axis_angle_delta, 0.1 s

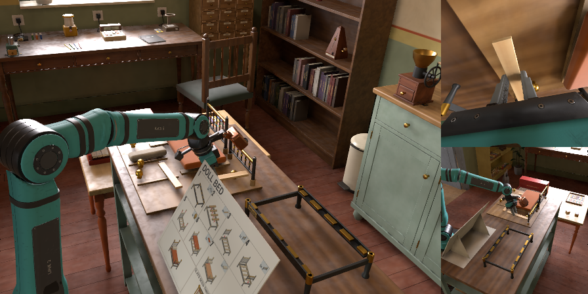R 703 172 61, 33 -8 -94, 24 97 0, 25. Base. Camera 13 -867 889, 49 72 -49, 83 -55 3

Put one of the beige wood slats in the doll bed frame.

position: -1.7 -0.3 5.9; gripper: 0.0
base: 0.0 0.0 0.0
